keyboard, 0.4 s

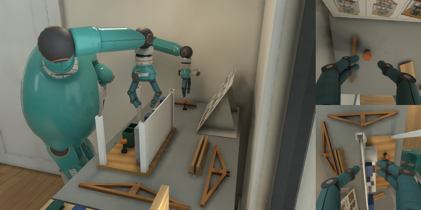R -51 341 922, 0 100 0, -95 0 31, 40, tips 0 -29 145, 12 28 146, -12 28 146. L 156 489 1499, 0 100 -1, -31 -1 -95, 42, tips 0 30 146, 12 -29 146, -12 -29 146. Base. Camera 584, 0 35 94, 100 1 0

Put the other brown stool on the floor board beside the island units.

L> a2 f41 w1 x1
